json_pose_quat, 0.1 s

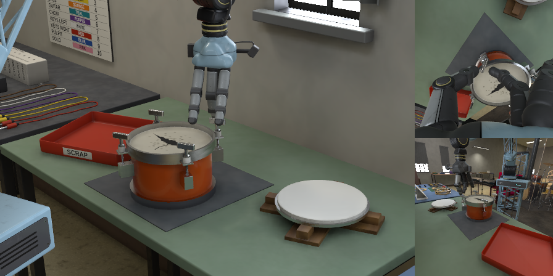R 793 -74 1004, 0 0 -100, -95 -32 0, 20, tips 0 -23 176, 30 123 159, 0 21 178, -30 123 159. Camera -557 -877 1555, 79 49 -37, 52 -86 -3
{"arm": {"position": [0.793, -0.074, 1.004], "rotation": [0.000, 0.814, -0.581, 0.001], "gripper": 0.020, "thumb": [0.000, -0.023, 0.176], "index": [0.030, 0.123, 0.159], "middle": [0.000, 0.021, 0.178], "ring": [-0.030, 0.123, 0.159]}}

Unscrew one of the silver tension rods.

{"arm": {"position": [0.793, -0.074, 0.998], "rotation": [0.000, 0.821, -0.571, 0.001], "gripper": 0.021, "index": [0.030, 0.125, 0.157], "ring": [-0.030, 0.125, 0.157]}}
